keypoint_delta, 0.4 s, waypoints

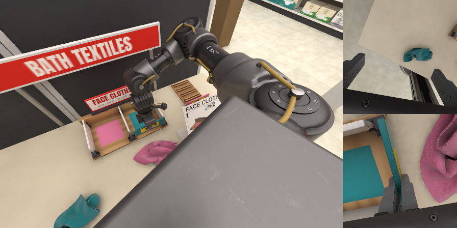R -111 633 369, 1 100 0, 49 0 -87, 7. L -594 200 -35, 0 100 0, 71 0 71, 110. Base. Head -45 55. Camera 726, 0 82 57, 100 0 0

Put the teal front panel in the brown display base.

R496502497501499493494499506 L502499501 B500500500 E500500
